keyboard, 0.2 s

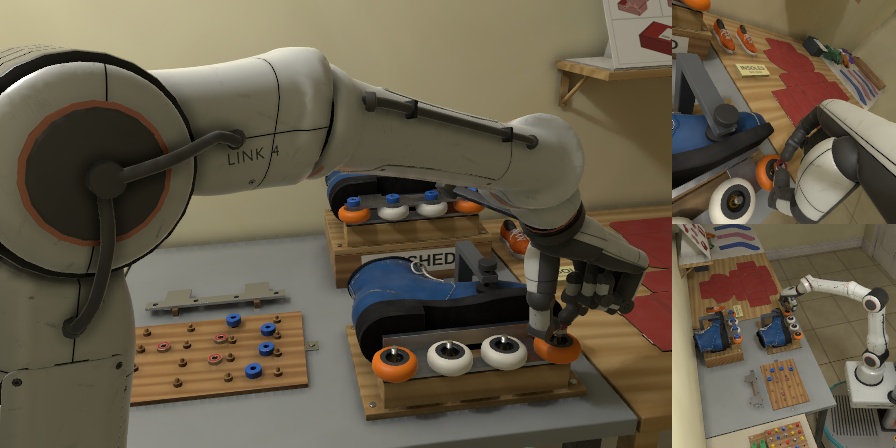R 272 415 619, 1 100 0, 80 -1 60, 4, tips 25 48 155, 26 83 158, 9 64 89, -14 61 80, -31 59 73. Base. Camera 516, -2 38 93, 100 5 0

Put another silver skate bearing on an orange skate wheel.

> f3 x4
